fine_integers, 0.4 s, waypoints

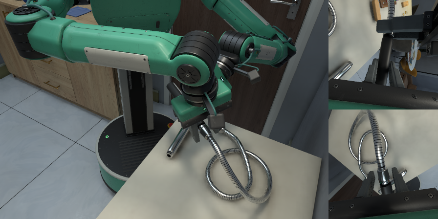R 696 55 184, -6 23 -97, 13 -96 -23, 38. L 623 46 185, 49 -71 -51, 2 -58 81, 23. Camera 1063 -138 605, -73 19 -66, 25 97 1
69578,5474,18445,-29016,-2016,718,3833,62257,4641,18504,21379,3031,5468,2347

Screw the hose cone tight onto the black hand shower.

69602,5646,18680,-20472,-2074,1168,3833,62233,4704,18547,21356,3009,5499,0
